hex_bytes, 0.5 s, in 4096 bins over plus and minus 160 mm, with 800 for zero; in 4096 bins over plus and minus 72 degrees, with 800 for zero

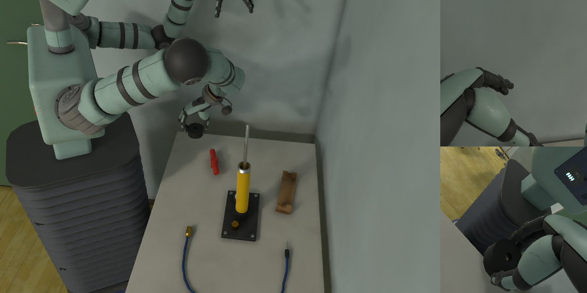R -74 775 897, 0 100 1, -100 0 4, 41, tips 12 11 105, 18 65 105, 4 64 105. L 42 499 1102, 16 59 -79, -98 17 -7, 81, tips 13 10 103, 18 -89 104, 3 -90 105. Base. Camera 1799, 0 69 73, 100 0 0

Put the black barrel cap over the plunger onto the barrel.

95B62B2B27FC808396AC8800800800800800800800800800800800800800800800000800800800800800800800800800800800800
